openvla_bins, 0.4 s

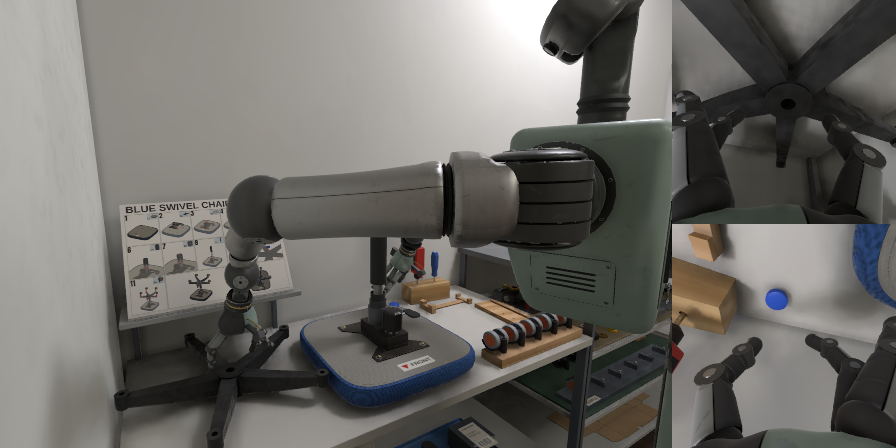R 223 222 1374, -21 82 53, -71 25 -66, 50, tips 0 -35 145, 23 103 129, 0 33 147, -23 102 129. L -254 325 897, -19 91 37, -71 13 -69, 91, tips 0 55 145, 23 -96 135, 0 -54 147, -23 -102 129. Base. Camera 568, -2 -99 -17

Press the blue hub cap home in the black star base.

132 162 150 110 177 150 102 128 128 128 128 128 128 128 128 128 128 128 128 128 128 128 128 128 128 185 128 128 128 128 128 128 128 128 128 128 128 128 128 128 128
